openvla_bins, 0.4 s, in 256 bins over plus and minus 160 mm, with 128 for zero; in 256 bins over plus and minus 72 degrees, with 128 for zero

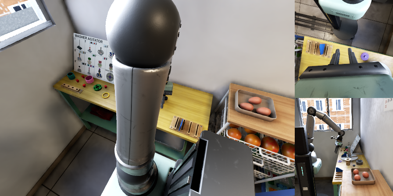R 53 35 647, -4 86 51, -100 -8 5, 27. Camera 712, 0 -63 -77

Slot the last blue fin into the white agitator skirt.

204 149 142 128 143 146 62
